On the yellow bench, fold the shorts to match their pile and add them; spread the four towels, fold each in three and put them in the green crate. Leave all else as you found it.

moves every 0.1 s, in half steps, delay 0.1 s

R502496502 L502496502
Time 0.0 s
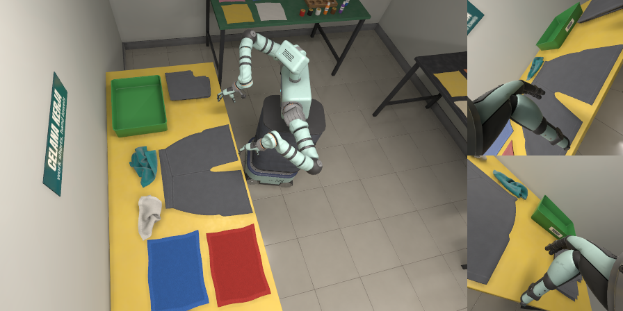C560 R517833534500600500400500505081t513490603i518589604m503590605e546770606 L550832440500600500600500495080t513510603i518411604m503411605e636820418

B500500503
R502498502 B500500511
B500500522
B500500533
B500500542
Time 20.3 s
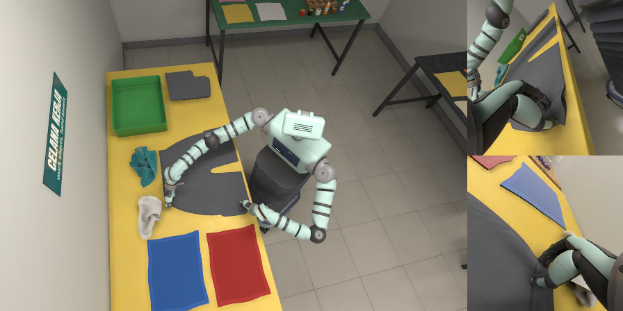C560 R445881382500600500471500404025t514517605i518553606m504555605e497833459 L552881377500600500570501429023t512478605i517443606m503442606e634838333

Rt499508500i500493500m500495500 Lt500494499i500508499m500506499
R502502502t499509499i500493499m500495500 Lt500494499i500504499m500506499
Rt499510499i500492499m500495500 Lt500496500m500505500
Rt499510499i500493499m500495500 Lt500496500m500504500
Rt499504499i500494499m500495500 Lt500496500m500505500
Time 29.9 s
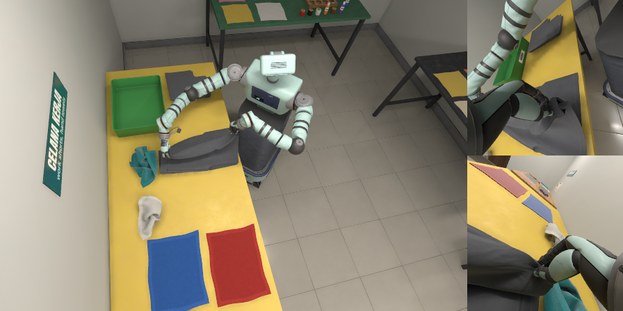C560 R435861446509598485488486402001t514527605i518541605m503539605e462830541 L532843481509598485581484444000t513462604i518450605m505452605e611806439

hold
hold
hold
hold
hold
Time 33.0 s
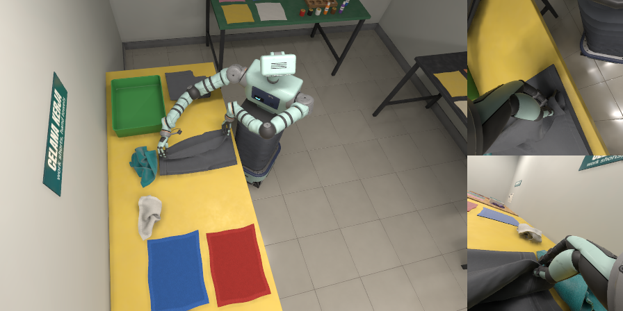C560 R428870451515581444448458425000t514528605i518542605m503540605e464847560 L522875498518571432564439454000t514462604i517450605m505452605e573807463

hold
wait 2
R504496499
hold
R504496499
hold
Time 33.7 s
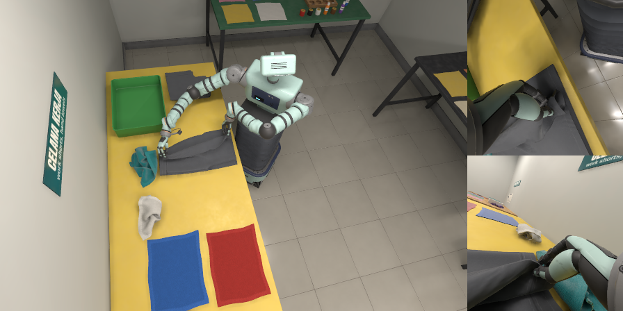C560 R428870451515581443448458426000t514528605i518542605m503540605e464847560 L522875498518571432564439453000t514462604i517450605m505452605e574807463

hold
Rt505544473i495470480m502486491 L502498502t506462472i499526486
Rt503533484i497482490m501496496 Lt503475484i499516492m499507495
Rt500505498i500508501m500516501 Lt500505499i500496500m499491500
Rt499482500i500527501m500525501 Lt499528501i501481501m499484500
Rt499477500i499525500m500528500 Lt500532501i502478501m500478501
Rt499474499i499524498m500520499 Li501481500m500483500
Rt500489499i499510498m500510499 Lt500512499i500493499m500491499
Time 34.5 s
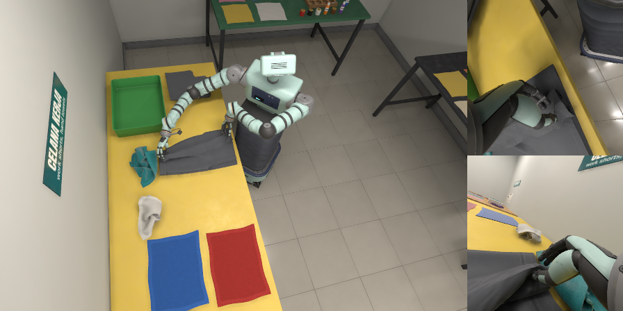C560 R428870451515581443448458426032t513517605i518561607m503562606e464847560 L522875498518571432564439453031t513481605i517436606m504438605e574807463

Rt500498500m500502500 Lm500497500
Lt500500499
Ri500499500 Lt500499500
Lm500501500
Rt500501500
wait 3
R505488507504500501500 L501490508502498502500
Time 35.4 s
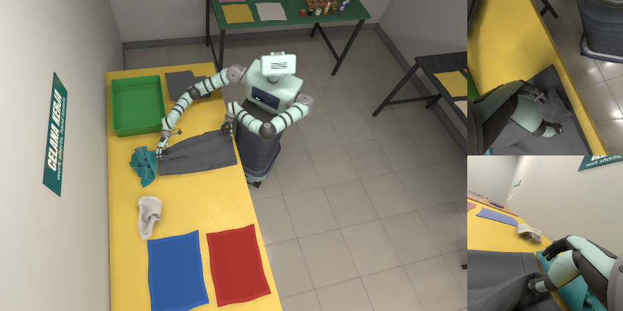C560 R428870451515581443448458426050t513508605i517571605m503571605e464847560 L522875498518571432564439453049t513492604i517430605m504429605e574807463

R506478513506500501500 L501482516505496503500
R508464523509500503500 L497472521505496505500e497494505
R511454529511498502500 L495462521505496505500e498492502
R513452526513498504500 L496458515513494508500e510492488
R514454524517500505500 L498458511522492510500
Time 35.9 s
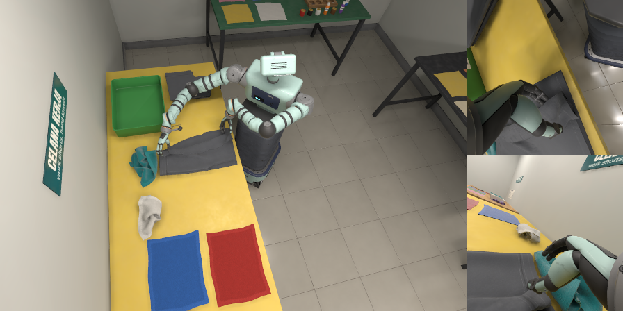C560 R429864455514585449449462423050t513508605i517571605m503571605e461843564 L521869502518574435567443453049t513492604i517429605m504429605e573805464

R518454523521500505500 L497456507524492512500
R521454527519500505500 L497452505522492512500
R521452529517500503500 L497450507520492511500
R521450529517500503500 L497450509520494509500
R521450527515500504500 L497450507517494507500
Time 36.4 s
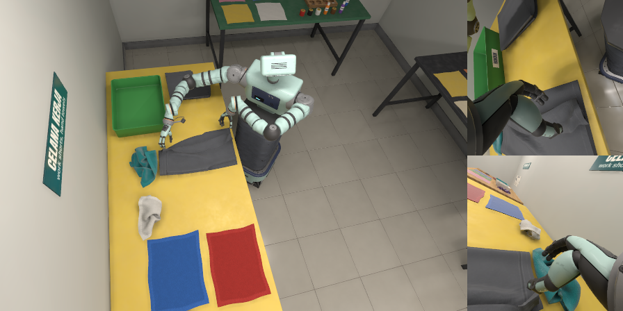C560 R433852463510593464450473418050t513508605i517571605m503571605e456832569 L520858505513587453576461448049t513492604i517429605m504429605e579803458

R520454525513498504500 L497452505515494508500
R516462522511498502500 L499462504513496506500
R513472514508500501500 L500472502509496505500
R507484507 L500484502
R505492503
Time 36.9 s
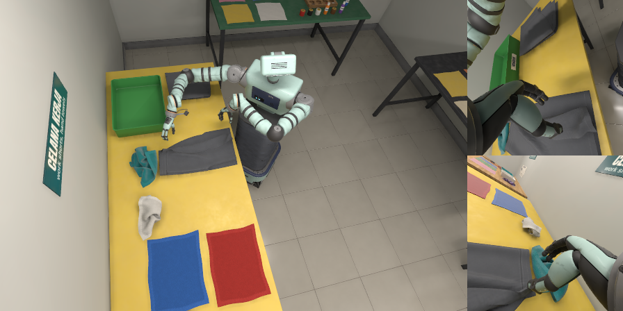C560 R437842469507596475451481415050t513508605i517571605m503571605e454823572 L518847506509594466581473448049t513492604i517429605m504429605e582800455

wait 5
L504498499
hold
hold
hold
R513504496502502502500 L502502488504498501500
